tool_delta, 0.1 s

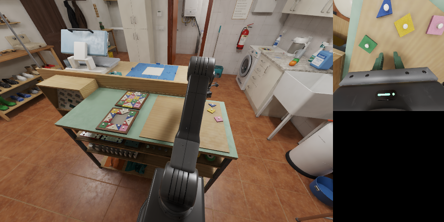R 289 584 758, -1 100 0, 34 0 -94, 28. Base. Head 11 42. Camera 666, 0 67 74, 100 0 0

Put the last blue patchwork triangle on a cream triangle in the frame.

R555502500500501502500
